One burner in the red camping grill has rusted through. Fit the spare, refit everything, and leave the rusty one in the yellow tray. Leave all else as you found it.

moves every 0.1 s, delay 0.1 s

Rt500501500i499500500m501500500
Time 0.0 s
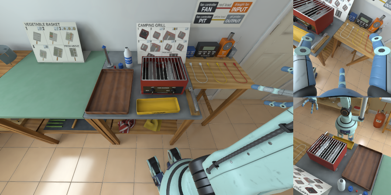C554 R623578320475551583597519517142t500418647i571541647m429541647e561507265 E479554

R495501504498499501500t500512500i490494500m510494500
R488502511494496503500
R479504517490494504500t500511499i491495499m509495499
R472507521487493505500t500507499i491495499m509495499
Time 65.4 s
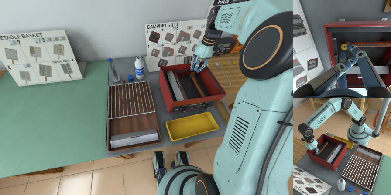C557 R574609374500600500464500407033t500534630i518514656m485508655e560527290 E500557

Ri495499500
hold
R500501500500504500500
R502505499500523500500
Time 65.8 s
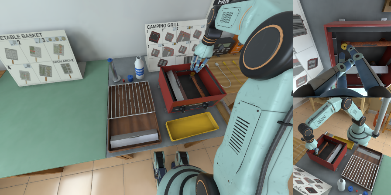C557 R574609374500600500462500407031t500534630i514513656m485508655e560527290 E500557

R503509498500544500500
R503508497500553499500
R503504497500556499500
R502502496501556500500
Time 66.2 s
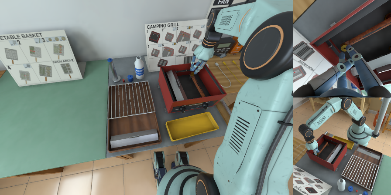C557 R575612373500600500410500457030t500534630i513513656m485508655e560526290 E500557

R501502496501556500500
R500502496500556500500
R499502496500555500500
R498502496500556500500
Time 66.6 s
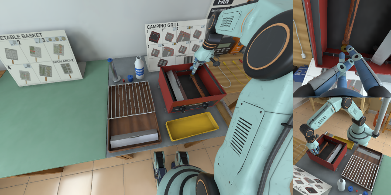C557 R576613371500600500407500537030t500534630i513513656m485508655e560525288 E500557

R498503496500552500500
R498507498500532500500
R499510500500508500500
R501507501500479500500
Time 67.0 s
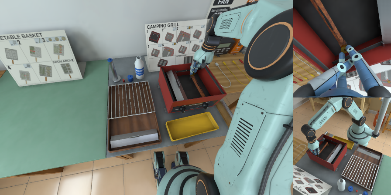C557 R575615370500600501436500576030t500534630i513512656m484507655e560525288 E500557

R503506503499455500500i499500500
R503506504499445500500i500499500
R502506505499444500500m501502500
R501506504499443499500i502497500m501503500
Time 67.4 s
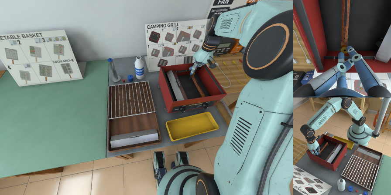C557 R575615372499600500401499514031t500534630i512515656m484506655e561526290 E500557

R501506505500443499500i502496500
R500506505500442500500i502495500
R499506504500442500500m501503500
R498506504500443499500i501494500
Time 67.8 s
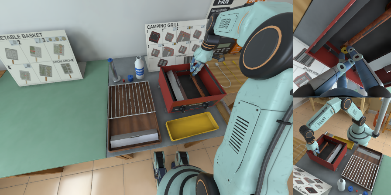C557 R575615374499600500424500435032t500534630i512515656m484507655e561527291 E500557

R497504503500448499500i501494499m502503500
R498496502500467500500i502493499
R500487501501487500500m503501500
R500484501i500498500m501499500
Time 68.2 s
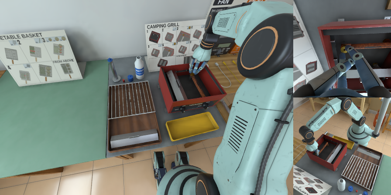C558 R574612374500600500464500407029t500534630i514508655m485510656e560527290 E500557

R500488500500499500500i499503501m500498500
R500494500i499504501
hold
hold
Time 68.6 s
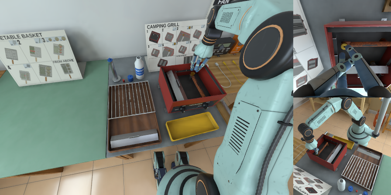C557 R574609374500600500464500407030t500534630i513512656m485509656e560526290 E500557

hold
R502506499500523500500
R503510498500547500500
R503508497500554500500
R503504497500556499500
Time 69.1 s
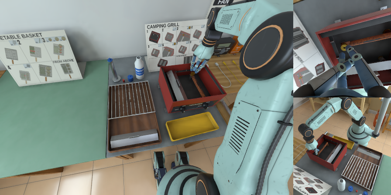C557 R575612373500600500428500431030t500534630i513512656m485509656e560527290 E500557

R502502496500556499500
R501502496501556500500
R500502496501555500500
R499502495500556500500
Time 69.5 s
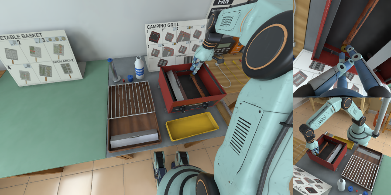C557 R576613372500600501400500507030t500534630i513512656m485509656e560525289 E500557

R498502496500556500500
R498503497500552500500
R498507498500533500500
R499510499500508500500
